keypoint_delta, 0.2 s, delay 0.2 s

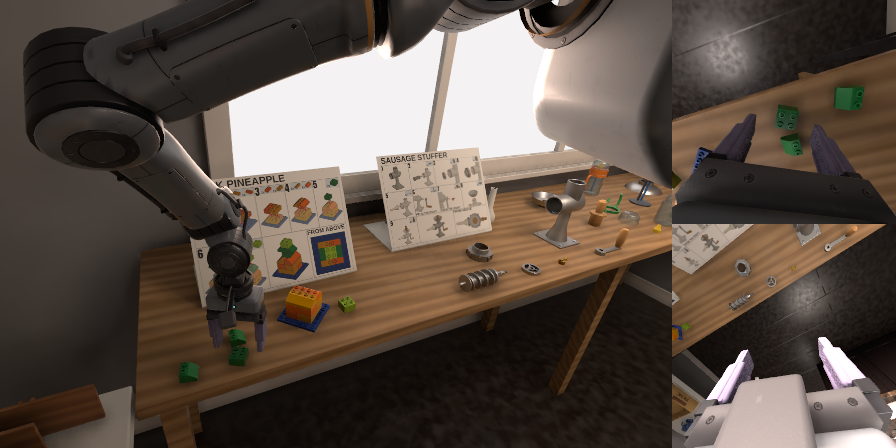R 663 50 793, 0 100 0, 100 0 9, 94. L -165 547 534, 0 100 0, -100 0 6, 75. Base. Camera 595, 2 46 89, 100 -5 0

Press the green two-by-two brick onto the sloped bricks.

R500500500 L497506496527500498472500501 B500500500
